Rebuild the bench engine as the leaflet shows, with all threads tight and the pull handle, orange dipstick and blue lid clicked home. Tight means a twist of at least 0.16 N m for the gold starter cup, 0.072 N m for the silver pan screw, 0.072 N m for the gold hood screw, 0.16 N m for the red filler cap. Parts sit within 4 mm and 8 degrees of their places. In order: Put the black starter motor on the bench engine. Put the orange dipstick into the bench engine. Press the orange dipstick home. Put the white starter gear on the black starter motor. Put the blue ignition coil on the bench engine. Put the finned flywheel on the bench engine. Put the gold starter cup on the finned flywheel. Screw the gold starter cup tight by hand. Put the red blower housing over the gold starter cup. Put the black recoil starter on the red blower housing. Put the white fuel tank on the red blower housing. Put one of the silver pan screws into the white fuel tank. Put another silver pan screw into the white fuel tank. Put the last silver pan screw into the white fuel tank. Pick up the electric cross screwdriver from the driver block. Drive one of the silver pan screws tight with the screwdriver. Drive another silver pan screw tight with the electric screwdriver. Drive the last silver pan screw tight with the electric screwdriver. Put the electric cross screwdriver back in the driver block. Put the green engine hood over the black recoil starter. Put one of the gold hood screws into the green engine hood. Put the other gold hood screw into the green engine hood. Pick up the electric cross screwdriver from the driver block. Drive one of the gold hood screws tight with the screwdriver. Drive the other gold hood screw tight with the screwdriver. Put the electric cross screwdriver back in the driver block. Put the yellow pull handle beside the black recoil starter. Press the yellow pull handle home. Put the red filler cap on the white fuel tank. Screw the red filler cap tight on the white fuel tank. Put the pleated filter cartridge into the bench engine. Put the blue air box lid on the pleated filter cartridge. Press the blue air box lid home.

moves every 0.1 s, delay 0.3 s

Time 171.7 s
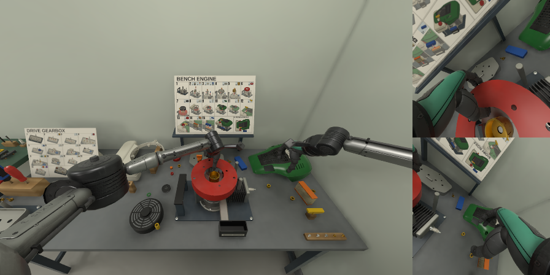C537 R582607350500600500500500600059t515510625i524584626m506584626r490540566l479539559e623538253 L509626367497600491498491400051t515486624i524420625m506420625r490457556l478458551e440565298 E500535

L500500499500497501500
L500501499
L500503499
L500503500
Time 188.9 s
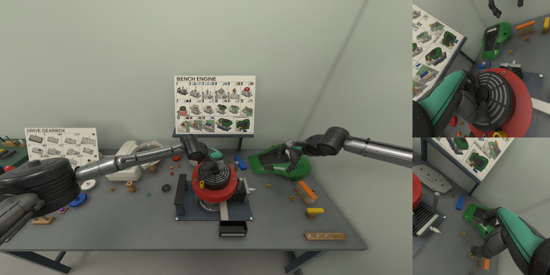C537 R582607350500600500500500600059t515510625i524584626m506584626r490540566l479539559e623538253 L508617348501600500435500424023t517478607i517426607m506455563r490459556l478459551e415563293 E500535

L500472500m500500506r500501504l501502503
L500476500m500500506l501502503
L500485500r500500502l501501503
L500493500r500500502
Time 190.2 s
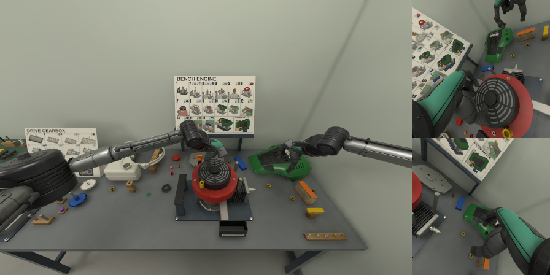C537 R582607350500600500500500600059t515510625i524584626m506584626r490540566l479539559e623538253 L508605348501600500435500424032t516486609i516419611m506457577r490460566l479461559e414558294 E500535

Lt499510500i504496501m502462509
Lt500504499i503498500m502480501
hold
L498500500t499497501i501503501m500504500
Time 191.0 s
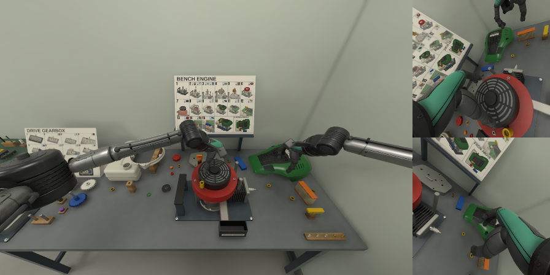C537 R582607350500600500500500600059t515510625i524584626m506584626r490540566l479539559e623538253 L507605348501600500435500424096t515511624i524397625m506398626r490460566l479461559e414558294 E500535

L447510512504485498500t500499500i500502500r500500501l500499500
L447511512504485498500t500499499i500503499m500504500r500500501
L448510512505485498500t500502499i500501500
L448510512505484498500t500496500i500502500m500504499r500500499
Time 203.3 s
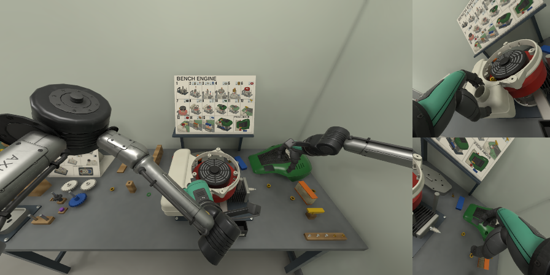C537 R582606350500600500500500600059t515510625i524584626m506584626r490540566l479539559e623537253 L493611313485594531532534412050t516487624i524422626m507421626r490457556l478458551e442531302 E500535

hold
hold
hold
hold
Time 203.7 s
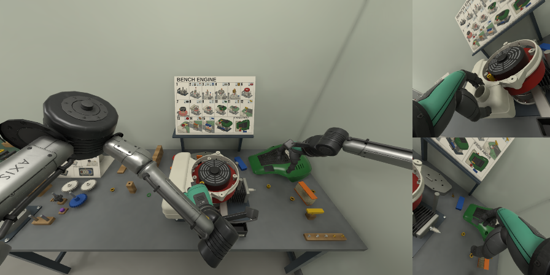C537 R582607350500600500500500600059t515510625i524584626m506584626r490540566l479539559e623538253 L493616313486594531532534412050t516487624i524422626m507421626r490457556l478458551e443533303 E500535

hold
L501499499
L501501499
L501503499501499502500
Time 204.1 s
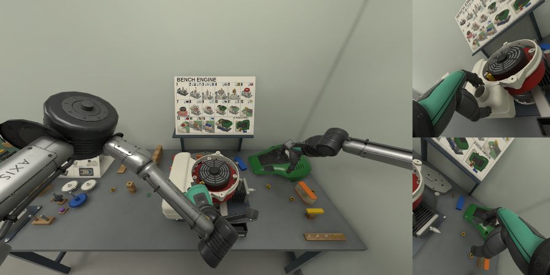C537 R582607350500600500500500600059t515510625i524584626m506584626r490540566l479539559e623538253 L493616313486594531532534412050t516487624i524422626m507421626r490457556l478458551e443533303 E500535

L501504500
L500504499
L500504499
L500503499
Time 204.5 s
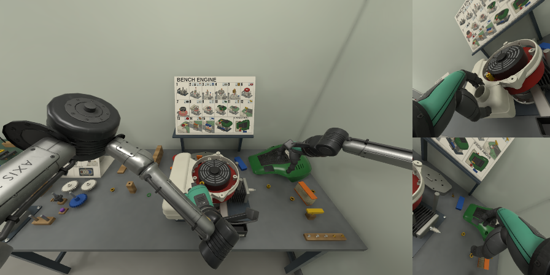C537 R582607350500600500500500600059t515510625i524584626m506584626r490540566l479539559e623538253 L493617313485594531532534412050t516487624i524422626m507421626r490457556l478458551e444534303 E500535

L500501500
hold
hold
L500499499
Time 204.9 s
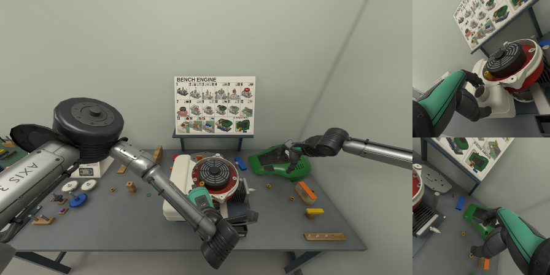C537 R582607350500600500500500600059t515510625i524584626m506584626r490540566l479539559e623538253 L493620313484594530532534412050t516487624i524422626m507421626r490457556l478458551e444536303 E500535

hold
L500500499500500500500t502476496i498512498m500512497
Lt500496500i500502500m500502500
Lt500501500i500499500m500499500
Lt500501500i500499500m500499500
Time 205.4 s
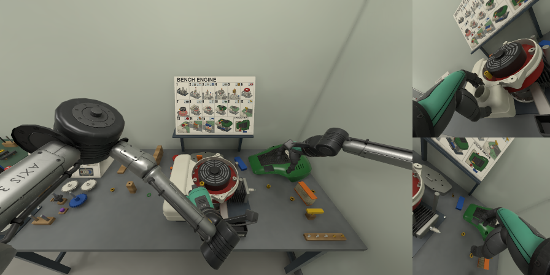C537 R582607350500600500500500600059t515510625i524584626m506584626r490540566l479539559e623538253 L493620313484594531532534412050t516487624i524422625m507421626r490457556l478458551e445536303 E500535

Lt500502500i500498500m500498500
Lt500502500i500498500m500498500
L500497500500501500500t500507500i499493500m500493500r500502502l500501502
L500491500t500508500i499491500m500492500r500501504l500501503
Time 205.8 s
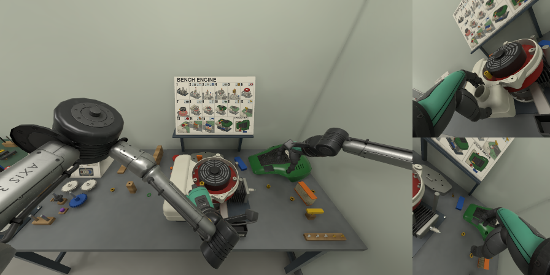C537 R582607350500600500500500600059t515510625i524584626m506584626r490540566l479539559e623538253 L493620313484594530532534412055t516489624i525419626m507419626r490457556l478458551e444536303 E500535

L500483500500500500500t500505500i499494500m500495500r500502507l501502506e496486500
L499476500i500498500l500501503
L500474500t500499500r500500504
L500479500i500501500r500500502l500500502
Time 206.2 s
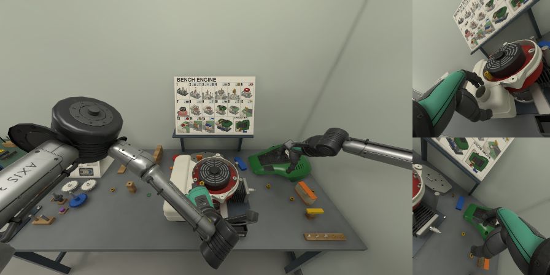C537 R582607350500600500500500600059t515510625i524584626m506584626r490540566l479539559e623538253 L493619313485594531531534411063t515493624i524415626m507415626r490458557l478459552e444535303 E500535

L500487500m499500499r500500502
hold
Lr500500502l500500502
L500500500r500501501
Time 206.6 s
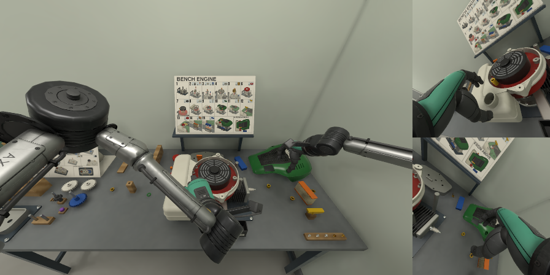C537 R582607350500600500500500600059t515510625i524584626m506584626r490540566l479539559e623538253 L493608313485594530532534411070t515496624i524411626m507411626r490459563l478460556e441529302 E500535

Lr500501501
Ll501501501
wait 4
Rt500496501i498505501m499490496 L500500500
Rt500489501i496513501m499476485
Rt500482499i494518499m499463463
Rt500482498i493516497m501471457
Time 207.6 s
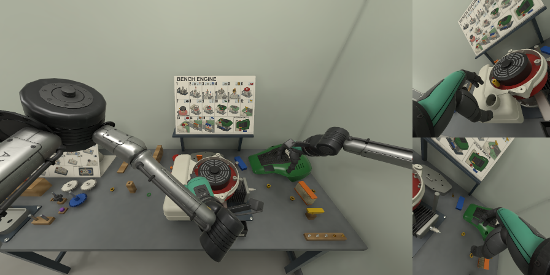C537 R582607350500600500500500600059t515510625i524584626m506584626r490540566l479539559e623538253 L493607313484594530532534411069t515495624i524411626m506411625r490460566l479461560e441528302 E500535

Rm501485469
Rm501496487
Rm500499494
Rm500500496
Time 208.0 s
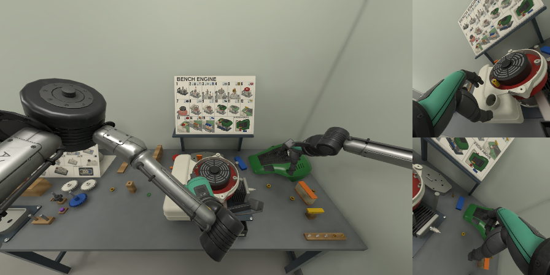C537 R582607350500600500500500600066t515493624i518602625m505547591r490540566l479539559e623538253 L493607313484594530532534411069t515495624i524411626m506411625r490460566l479461560e441528302 E500535

R501503498500501500500t500508501i500496501
R505510492500505500500t500514502i500490502
R510520485500509500500t500515499i500489501m500500499
R514531478500514500500t500513494i500487497
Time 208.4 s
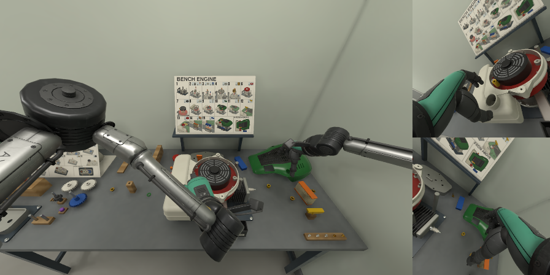C537 R582607350500600500500500600072t515488623i515606624m506543576r490540566l479539559e623538253 L493607313484594530532534411069t515495624i524411626m506411625r490460566l479461560e441528302 E500535

R517539473500517500500t500512487i500489492
R518541470500518500500t501511484i500488485
R517541469500518500500t501510488i501489485
R517540468500519499500t501512493i501490490
